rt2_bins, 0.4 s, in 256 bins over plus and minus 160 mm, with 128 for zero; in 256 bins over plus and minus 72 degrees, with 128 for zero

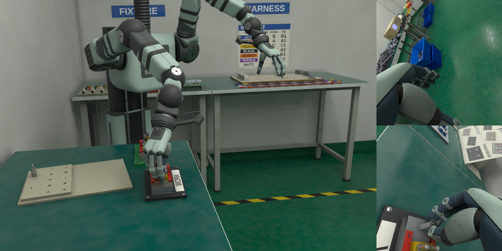R 639 -364 60, 0 -1 -100, 47 -88 1, 6, tips 10 29 105, 20 49 106, 5 47 105, -8 35 48. L 482 289 235, 0 0 -100, -100 0 0, 81, tips 13 10 103, 18 -89 104, 3 -89 105, -11 -90 102. Base. Camera 1299 -836 416, -73 63 -27, 66 75 -3

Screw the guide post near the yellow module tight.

0 128 128 138 129 128 215 218 128 125 128 128 132 128 128 132 128 128 128 128 128 128 128 128 128 128 0 128 128 128 128 128 128 128 128 128 128 128 128 128 128 128
